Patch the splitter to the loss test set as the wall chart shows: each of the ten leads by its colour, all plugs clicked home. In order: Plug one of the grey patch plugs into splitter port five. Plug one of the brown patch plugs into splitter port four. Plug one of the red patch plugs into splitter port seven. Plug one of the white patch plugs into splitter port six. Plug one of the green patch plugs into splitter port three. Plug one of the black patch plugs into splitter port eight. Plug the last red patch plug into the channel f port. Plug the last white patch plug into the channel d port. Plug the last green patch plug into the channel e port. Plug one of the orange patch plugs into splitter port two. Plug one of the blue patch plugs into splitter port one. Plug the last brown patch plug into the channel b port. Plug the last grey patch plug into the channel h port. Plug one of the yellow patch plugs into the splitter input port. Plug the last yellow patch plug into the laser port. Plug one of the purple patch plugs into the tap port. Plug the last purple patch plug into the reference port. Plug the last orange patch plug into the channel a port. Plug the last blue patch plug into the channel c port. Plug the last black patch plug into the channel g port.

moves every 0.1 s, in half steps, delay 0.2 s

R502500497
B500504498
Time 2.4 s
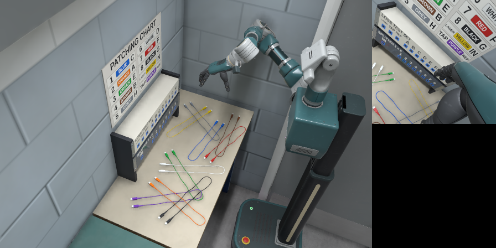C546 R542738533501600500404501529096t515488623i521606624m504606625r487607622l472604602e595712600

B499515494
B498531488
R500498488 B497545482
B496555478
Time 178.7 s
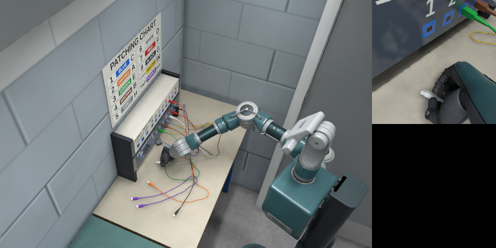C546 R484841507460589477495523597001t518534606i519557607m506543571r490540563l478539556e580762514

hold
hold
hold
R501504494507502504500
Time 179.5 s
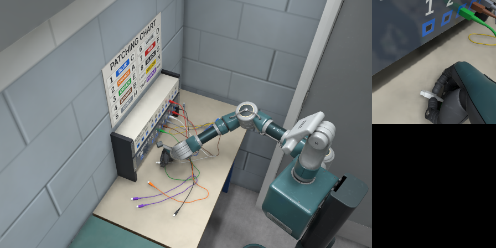C546 R484841507457589483496517598001t518534606i519557608m506543568r490541561l478540555e579761514

R501504491519500507500
R501504491518500509500
R502504489520500510500
R502504489520500510500
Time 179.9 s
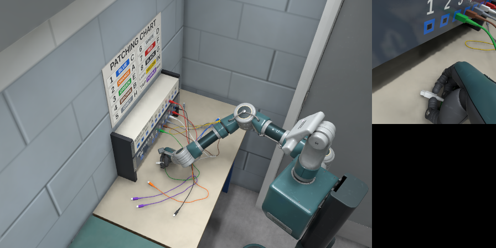C546 R484841507452588497496501600001t518534606i518557608m506543568r490541561l478540555e577761511

R501504491518500509500
hold
R501504494503500502500
R501504494
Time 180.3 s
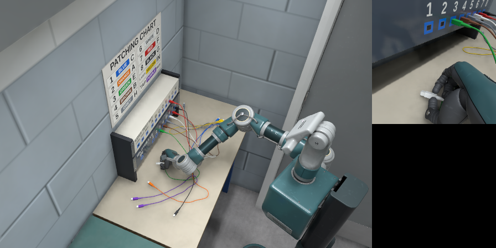C546 R484841506448585506496490599001t518534606i518557608m506543568r490541561l478540555e575762509

hold
Rt501504499i501496499
Rt501508497i502492497
R500504493t501512494i502489494m500501498r500501498l501500498
R500504493t501513493i502487493m500500497r500501497
R501504491l500501498
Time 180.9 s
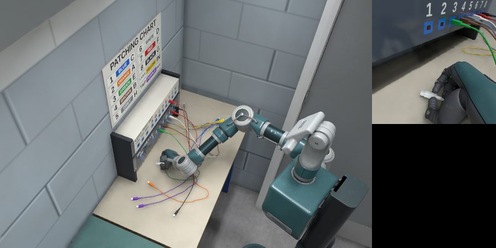C546 R484841506447585507496490599001t518534606i519557608m506543568r490541561l478540555e575762509

Rm500500497r500501497l500501498
R501504491
R501504491m500501498l500500498
R502504489
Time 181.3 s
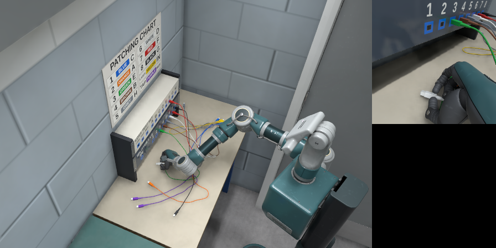C546 R484841506447585507496489599001t517535606i518557608m506544565r490542557l478541552e575762509

hold
R501504491
R499504490
hold
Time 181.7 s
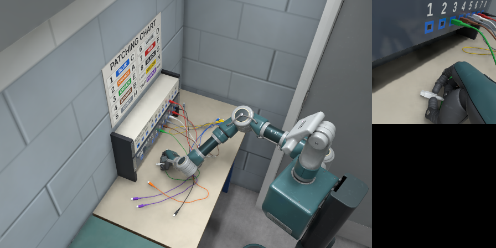C546 R484841505447585507496489599002t517535606i518557608m506545563r490543556l478541551e575762509

hold
R501504494
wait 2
R500504496504500500500t501511494i502489494m500501499
R500502496509500501500t501509495i502491495r500501499
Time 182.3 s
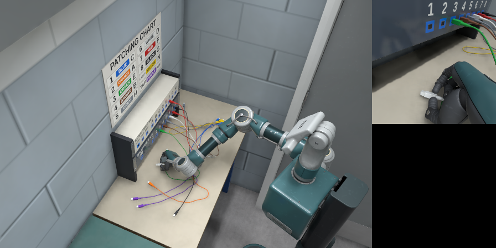C546 R484841505447585507496489599002t517535606i519557608m506545563r490543556l478541551e574763509

R500500496509500501500t501507497i501493497
R501498498509500501500t501506497i501494497
Rt501505498i501495498
Rt501504498m500500501
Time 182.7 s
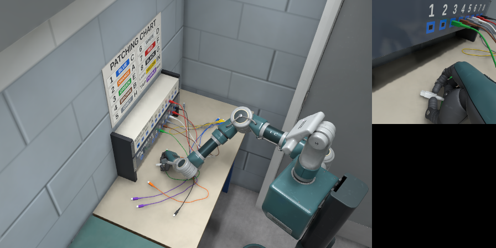C546 R484841505447584511496485599002t518534607i518557608m506545562r490544556l478541551e573763507

Rt500502499i500497499m500499502r500499501l501500501
Rm500499503r500498503l501499503
Rm500499503
Rm500499503r500499503l500499503
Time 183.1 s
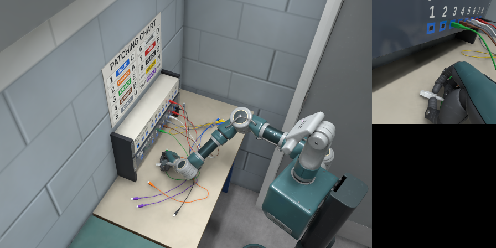C546 R484840505447584512496483598002t518534607i518557608m506545564r490543556l478541551e573763507

R501500498
R501502498
hold
hold
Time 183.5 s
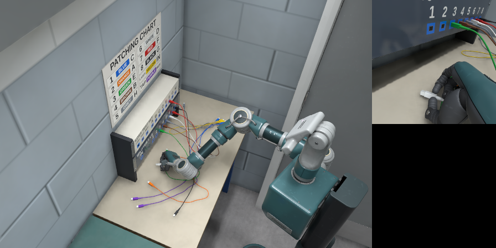C546 R484840505447584512496483598001t518534607i518557608m506543567r490541560l478540554e573763507

Rt500501499i500498499
Rt500500501i500499500
Rt500499500i500501500
Rt500498500i500502500
Rt500497500i500503500
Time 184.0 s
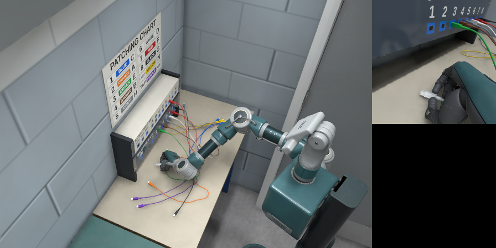C546 R484840505447584512496483598001t518534606i518557608m506543567r490541560l478540554e573763507

hold
R501500498t500497500
hold
hold
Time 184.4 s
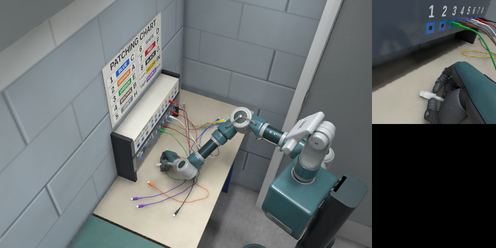C546 R484841505447584512496483598005t518532606i518560608m506544567r490541560l478540554e573763507

Rt499498501
hold
hold
R499500497487496499500
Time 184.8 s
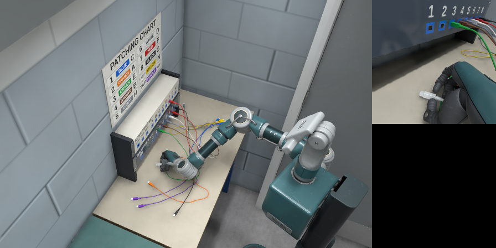C546 R484841505447584512496483598006t519531606i518560608m506544567r490541560l478540554e573763507

R499502497472494497500
R498502499464494497500t499499501
R498502499465494495500
R498500499479494496500t499501500i499502500m500500501r500500501l500500501
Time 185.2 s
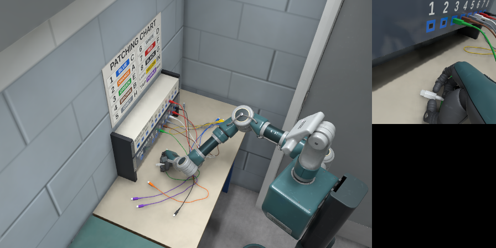C546 R484841504448585499493497600007t518530606i518560608m506544567r490541560l478540554e577762512

Rt500502499
Ri499503501m500500501
hold
Rt500503500i500498501m500500506r500499505l501499504
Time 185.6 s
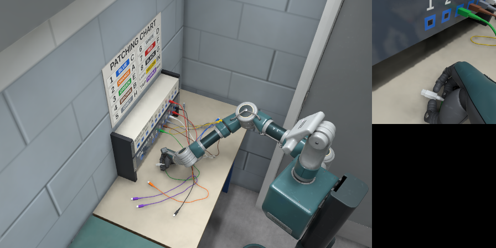C546 R484841504450585487490510599006t517531607i518560607m506544568r490541561l478540555e579762514

Rt500505500i500496500
Ri501495500
Rt500503500i501495500
Rt500499499i500499499
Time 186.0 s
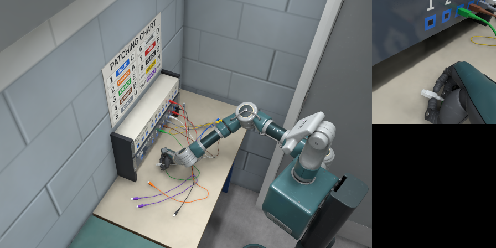C546 R484841504450585487490510599001t517535606i518559608m506543573r490540565l479539559e579762514

Rt501503498i501496498m500500499r500500499l500500499
Rt501507496i501493496m500500497r500500497l501500497
Rt501508496
Ri501493497m500500497r500500497
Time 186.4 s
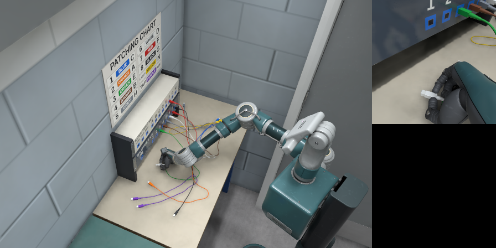C546 R484841504450585487490510599001t517534606i519557607m506543574r490540565l479539559e579762514

Rt501505497i501495498m500500497r500500497l500500497
Rm500500497
Rt501506497m500500497r500500497
Rm500500497r500501497l500501498
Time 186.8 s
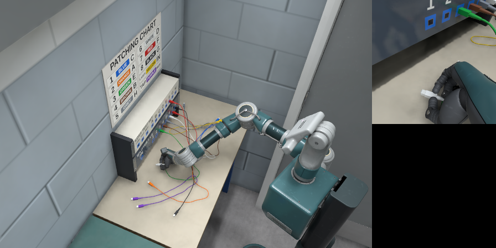C546 R484841504450585487490510599000t518535606i519556607m506544570r490540562l479539556e579762514

Rt501507497i501494497m500500497
R501494498t501508496m500500497r500501498l500501498
R502488497t501507497r499501498l500501499
R514472492m500501498l500501499
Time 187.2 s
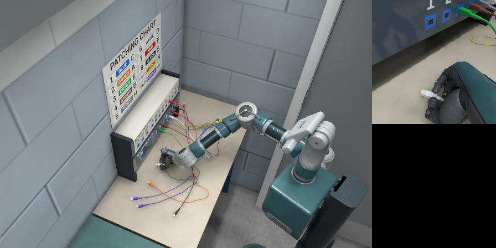C546 R484841504450585487490510599000t518535606i519556607m506544565r490541558l479540553e579762514

R527458486r500501499l500501499
R538436488500504500500m500501499r500501499l500501499
R541418494500506500500t501508496
R529402513504512500500t501509495i501492496
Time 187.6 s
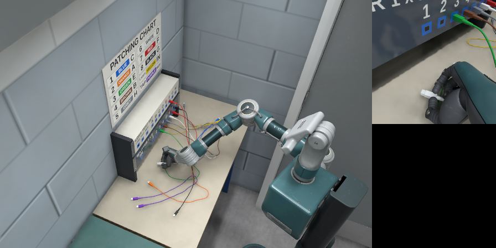C546 R488835502450585487491510599000t518535606i519556607m506545563r490542556l478541551e583756517

R518396532506516501500t501511495i502491496
R511396539507518500500t501512494i502490495r500501500
R509396543505520499500t501513493i502489493
R511398547507522500500t502512494i501490494
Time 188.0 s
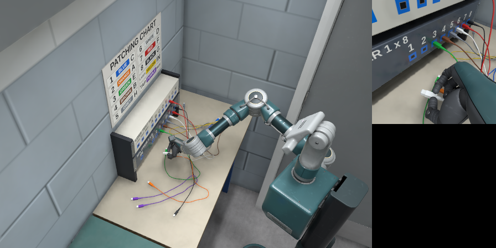C546 R493817506448585493498507600000t518535606i519556607m506545563r490543556l478542551e587746520

R512402554507524500500t502510494i501491494
R513414567510530499500t501506497i499494497r500500499
R514430577513536498500e499462486
R510458583512536496500t502507496i501493496e488484486
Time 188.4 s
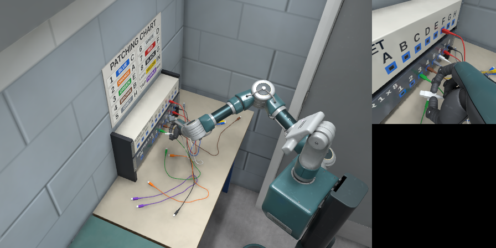C546 R496793519448585507517502599000t517535606i521556608m506545563r490543556l478542551e592733519

R502482581511530497500t502507497i501494497e479502488
R492506560507520497500t502508496i501493496
R484514535t501507497i501494497
R487512513t501508496i501493496
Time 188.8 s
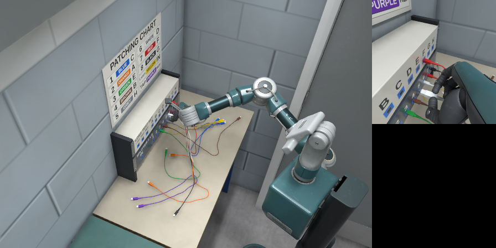C546 R498786535453585524538494592000t518535607i519556608m506545563r490543555l478542551e590731517

Rt501507497i501494497
R502500497502500501500
hold
hold
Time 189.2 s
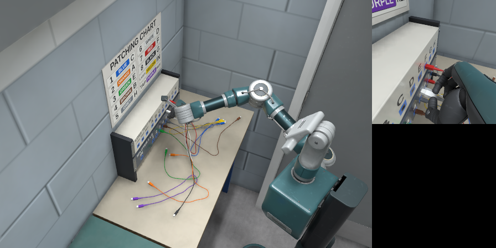C546 R495788541455585527541493591000t518535607i519556608m506545563r490543555l478542551e587733516

R499498497
hold
hold
R499496495
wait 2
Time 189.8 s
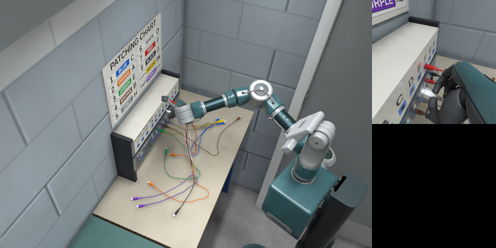C546 R495788541455585527541493591000t518535607i519556608m506545563r490543555l478542551e587733516

hold
R490504505501492498500
R479506511500486496500
R483506509
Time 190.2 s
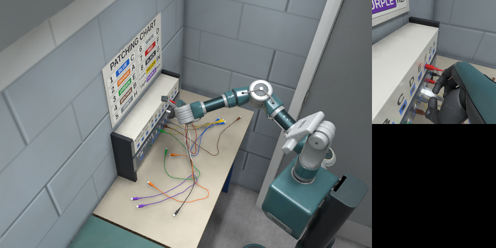C546 R495788541455585527541493591000t518535607i519556608m506545563r490543555l478542551e587733516

hold
hold
hold
R501498498
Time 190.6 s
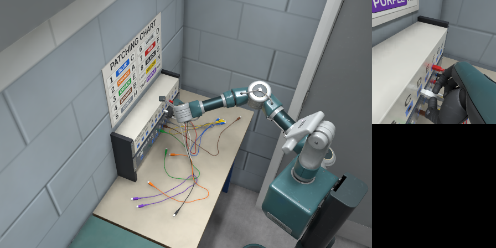C546 R492789542455586524535492593000t518535607i519556608m506545563r490543555l478542551e586734516

hold
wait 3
R499500497
R498498496
R495498497
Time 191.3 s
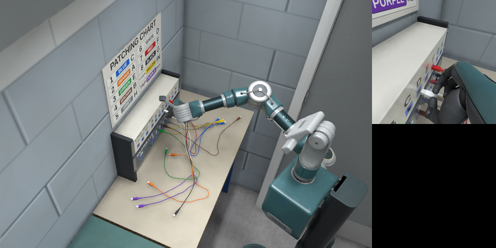C546 R492789542455586524535492593000t518535607i519556608m506545563r490543555l478542551e586734516

R494498499
R496500500
hold
R498498499
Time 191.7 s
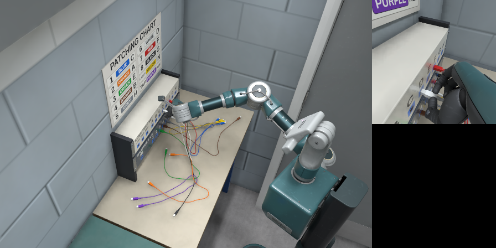C546 R491789543455586524535492593000t518535607i519556608m506545563r490543555l478542551e585734515

hold
Rt500508496i501493496
Rt501509495i502492495
Rt501510494i502491494
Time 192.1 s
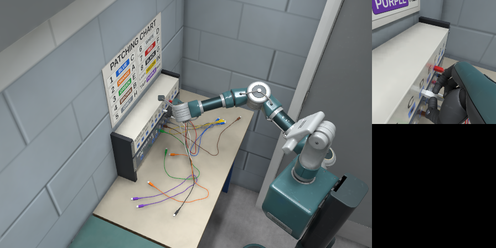C546 R491789543455586524535492593000t518535607i519556608m506545563r490543555l478542551e585735515

Rt502514492i503488492r500500501
R496498495t502520488i503483488
hold
R495498497500502500500t503521486i504482487
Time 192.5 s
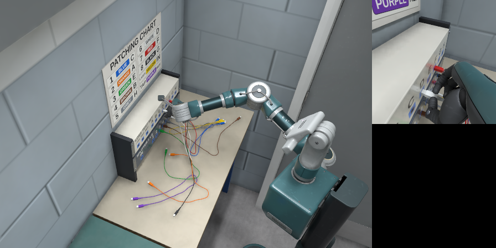C546 R491789543455586524535492593000t518535607i519556607m506545563r490543556l478542551e585735515

R492498498500504500500t503522486i504481486r499500499
R492498498500504500500
R492498498
R491498499500502500500
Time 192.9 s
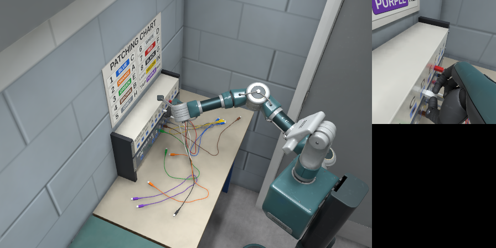C546 R490789543455586525537492592000t518535607i519556608m506545563r490543556l478542551e584735514

R491498499500504500500
R489498498
R488496500
R488496500
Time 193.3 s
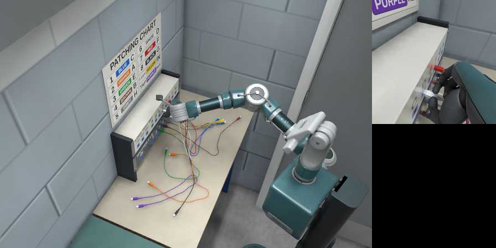C546 R490789543456586526539492592000t517535607i519556607m506545563r489543556l478542551e583736513

R489498498
R490498497
R489498498
hold
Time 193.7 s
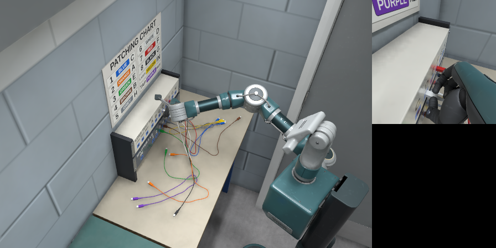C546 R489789543456586526540492592000t517536607i519556608m506545563r489543556l478542551e581736512

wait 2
R490498497
hold
R491498495
R493500496
R498500496
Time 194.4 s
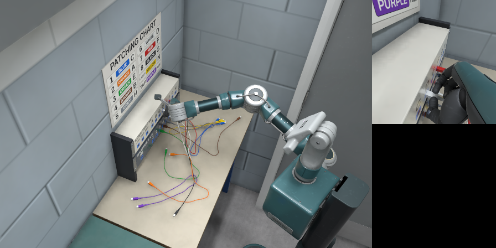C546 R489788544456586526540492591000t517536607i519556608m506545563r489543556l478542551e581736512

R499500495
R499500495
hold
hold
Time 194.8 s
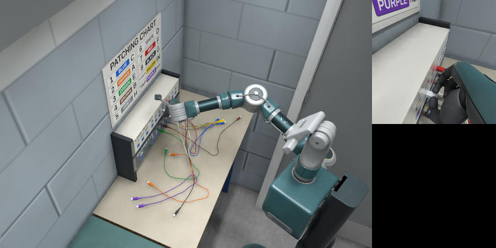C546 R489789544456586526539492592000t517536607i519556608m506545563r489543556l478542551e582736513

R500498496500500500500
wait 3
R502498497
hold
hold
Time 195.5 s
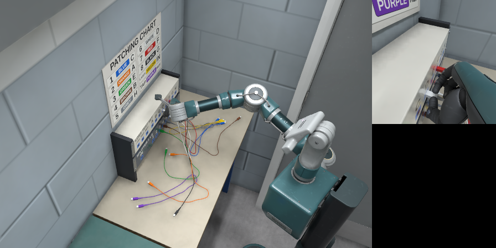C546 R489788544456586526539493592000t517536607i519556608m506545563r489543556l478542551e582736513

hold
R499500495507500497500t503516490i503485490
R497500493513500494500t501505498i501495498
R497500493513500494500t500499500i500501500
R499498495510500495500t500498500
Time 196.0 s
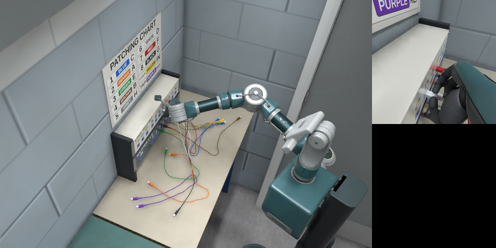C546 R489789544458586530539488591000t517535607i519556608m506545563r489543556l478542551e581736512

R498498496509500496500t500497500i500502500
R500496496507500497500t500497500i500502499
R510486487t500497500i500503499
R521476477
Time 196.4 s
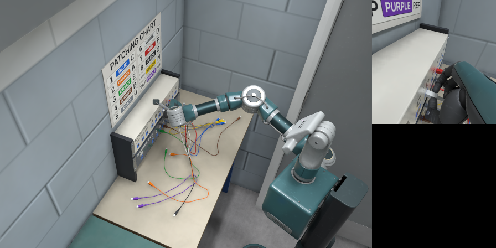C546 R489788543460585535539481590004t517533607i519559608m506545563r489543556l478542551e579735510

R539466467t500499500i500503500m500500501r500500501l500500501
R553466459i499501501m500499505r500499502
R567474459t500501500m500498507r500498506l501498505
R578488460m500499507r500499504l501499503
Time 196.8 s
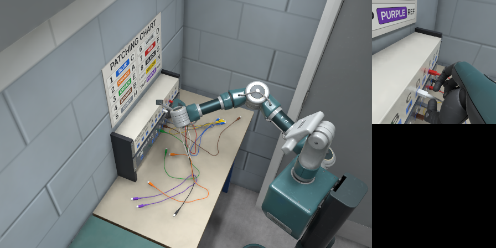C546 R496782537460585535539480590007t517531607i519562608m506544564r489543557l478542551e585729513

R576496464m500500506r501497504l501498505
R566500468m500500502r501498504l500500503
R549500476m500500502
R534500483m500500502r500500502l500500502
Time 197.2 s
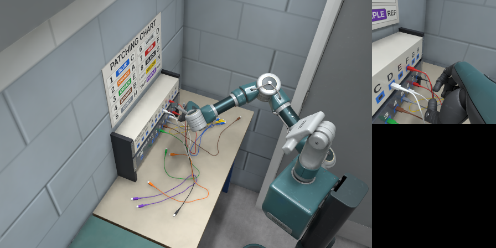C546 R510780531460584535539480590006t517532607i518562608m506543572r490540562l478540556e593725517

R518500490r500501502l501499502
R506500494
hold
hold
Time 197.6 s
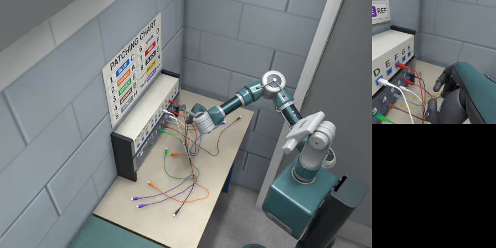C546 R516781528460585535539481590006t517532607i518562608m506543574r491540565l479539559e598723519

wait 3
R500500496
hold
hold
R499498497
B500500501
B502500510
B505501525
B508502542
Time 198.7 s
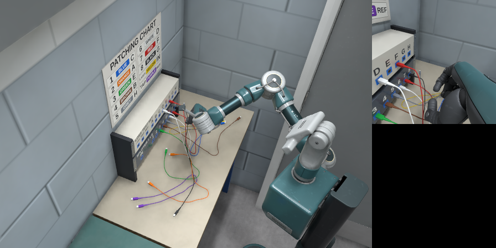C546 R516781528461585535539481590006t517532607i518562608m506543574r491540566l479539559e598723519

B510503556
B512504565
B513504569
B512503566
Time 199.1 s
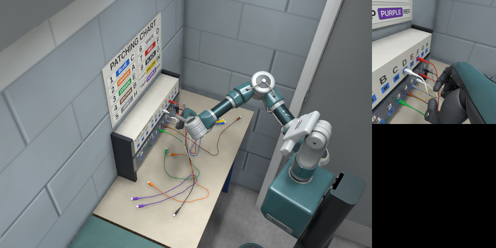C546 R498781515456585529526481595006t517532607i518562608m506543574r491540566l479539559e577723516

B511503559
B509502547
B506502532
B502501514
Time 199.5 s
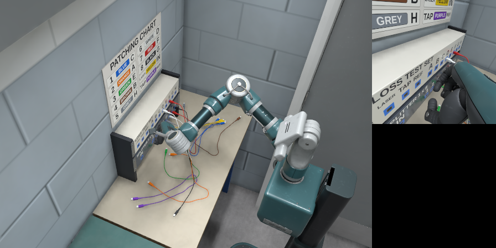C546 R476781493451585521508481598006t517532607i518562608m506543574r491540566l479539559e555723510

hold
hold
hold
hold
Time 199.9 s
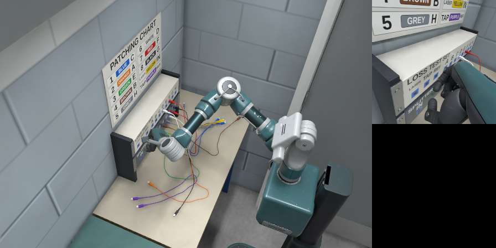C546 R472781487451585519504481598006t517532607i518562608m506543574r491540566l479539559e552723508

hold
hold
hold
R510510506499508502500
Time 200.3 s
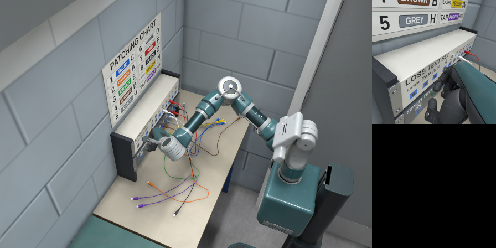C546 R472781487451585519504481598006t517532607i518562608m506543574r491540566l479539559e552723508

R520524514496518502500
R525544517493528500500
R527556514490534501500e482524491
R526566511489540503500e479520485
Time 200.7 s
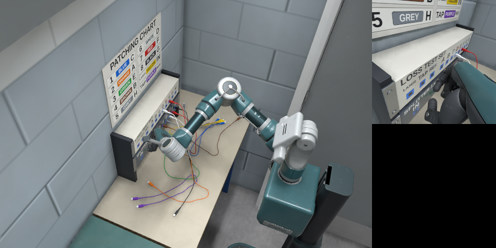C546 R474783489451585521510482598006t517532607i518562608m506543574r491540566l479539559e551725509

R528566512491542504500e478528487
R529570513491542504500e481526489
R528570515488542504500e483528490
R527568514490542505500
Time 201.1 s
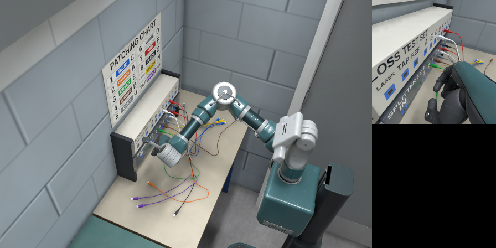C546 R480798493457586529541490591006t517532607i518562608m506543574r491540566l479539559e546731506

R527568514490542505500
R528568515491540506500
R528568515491540506500
R523570512494534506500
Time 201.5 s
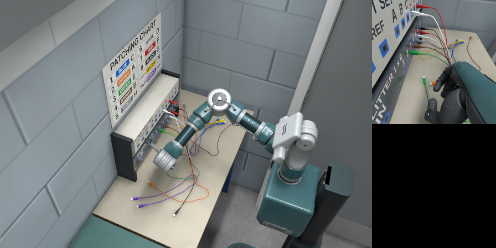C546 R486812497462586534564498577006t517532607i518562608m506543574r491540566l479539559e544738506

R516570508494526506500
R508556502
R504538500499504502500
R502520497
